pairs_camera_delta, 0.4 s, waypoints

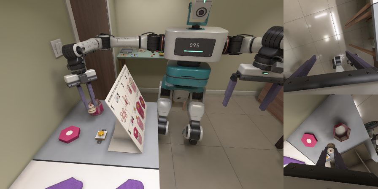R -255 53 664, 16 91 37, 76 -36 54, 27. L 420 43 550, 1 84 55, -98 -11 18, 128. Base. Camera 512, -1 -84 -55

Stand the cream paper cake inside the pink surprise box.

R: position x=-14 y=-45 z=+65 rotation rx=+0.1 ry=-4.8 rz=-3.7 grip=-2 | L: position x=+0 y=+0 z=+0 rotation rx=-0.1 ry=+0.0 rz=+0.0 | base forward=+0 left=+0 turn_left=+0.0
